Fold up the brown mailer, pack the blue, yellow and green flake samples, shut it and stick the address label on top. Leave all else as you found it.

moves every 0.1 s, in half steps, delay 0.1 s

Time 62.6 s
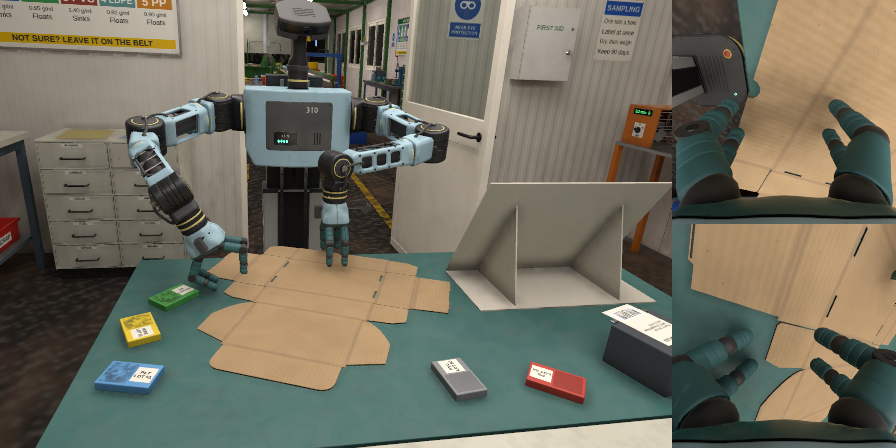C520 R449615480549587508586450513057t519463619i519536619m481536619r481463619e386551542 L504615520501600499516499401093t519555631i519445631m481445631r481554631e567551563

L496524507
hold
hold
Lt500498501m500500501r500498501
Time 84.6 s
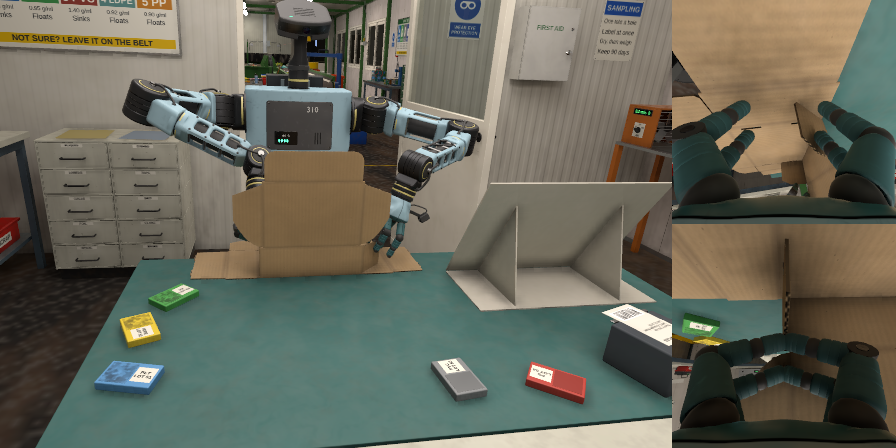C520 R463602495512572432599500516000t519496607i519506608m481504607r481495607e387530542 L533611523464591481517486402067t518542627i519458627m481458627r481543626e595552595

L419502498495496475500
L422502481490496473500
L429502468489496474500r500496500
L445502461490498479500r500497500
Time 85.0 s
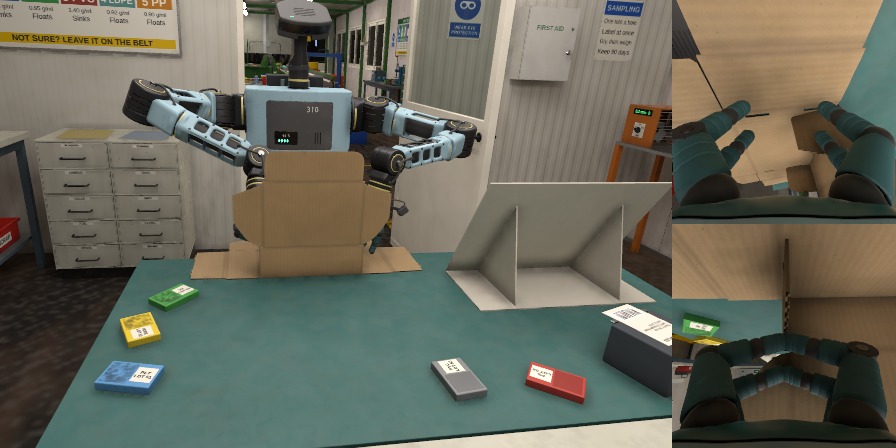C520 R463602495511572432599500516000t519496607i519506608m481504607r481495607e387530542 L521611525476594478517482403067t518542627i519458627m481458627r481543627e591551587

L459500459490498484500
L472502460490498487500
L472498480493498490500t500502504i500498504m500498504r500503505
L463490514497498489500r500504505
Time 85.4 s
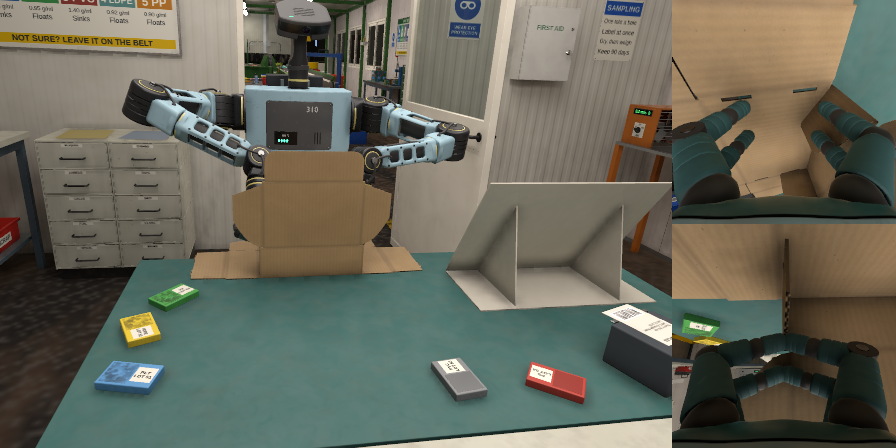C520 R463602495512572432599500516000t519496607i519506608m481504607r481495607e388530542 L513611519486595472516475405067t518542627i519458627m481458627r481539627e584552577

L453482546499496487500t500506503i500494504m500494504r500510505
L444478569500496486500r500510503
L439478586497496486500r500509501
L434480604494496483500i500498500m500498500r500506500e458488460
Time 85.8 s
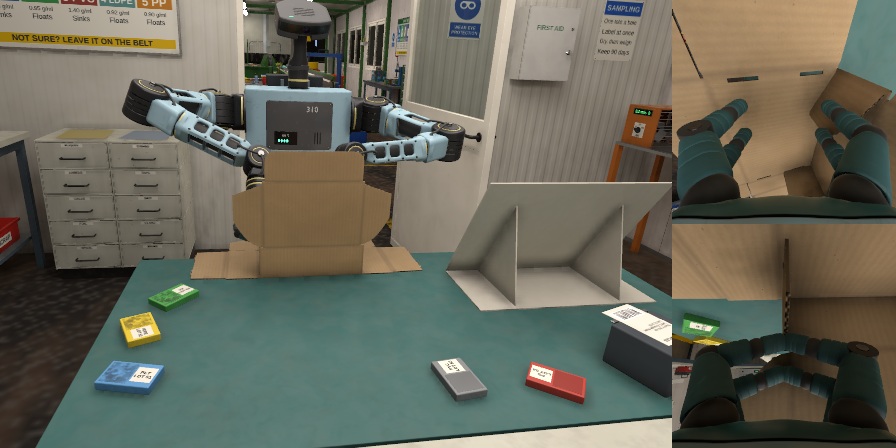C520 R463602495512572432599500516000t519496607i519506608m481504607r481495607e388530542 L507609523493595471516472405078t518547631i519453631m481453631r481547633e580551573

L431484618490496482500r500500498
L431486630487494482500r500498498
L443488613489494483500r500497498
L464492575r500498499
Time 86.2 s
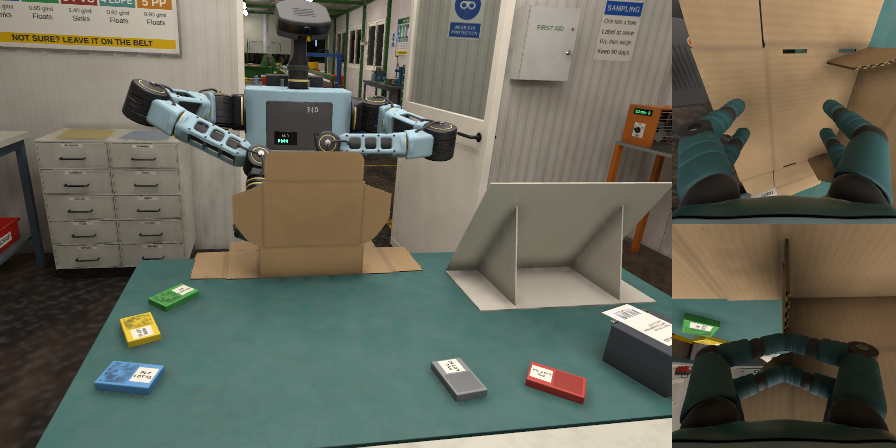C520 R463602495512572432599500516000t519496607i519506608m481504607r481495607e388530542 L497606540502594466516466407081t518548631i519451631m481451631r481551632e572550566

L483496537
hold
hold
hold
